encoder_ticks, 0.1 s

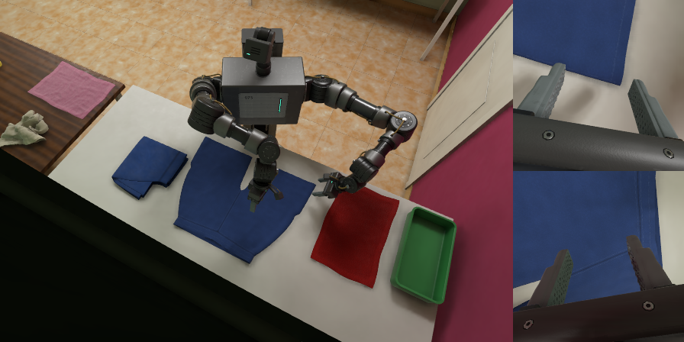R joints 126 -4 -117 85 -71 23 -63, 571 -36 197, 25 -13 -96, 82 -49 29, 58. L joints 104 52 -112 107 -59 36 -146, 449 255 69, -26 -51 -82, -89 46 0, 68. Torso joints 625. Base. Camera 973 -54 1272, -45 2 -89, 2 100 1
3486,1998,713,3019,1240,2315,1327,58,3232,2636,776,3265,1380,2456,382,68,625,0,0,2048

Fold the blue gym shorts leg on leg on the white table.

3448,1993,697,2974,1238,2276,1406,57,3228,2635,777,3266,1384,2452,384,67,625,0,0,2048
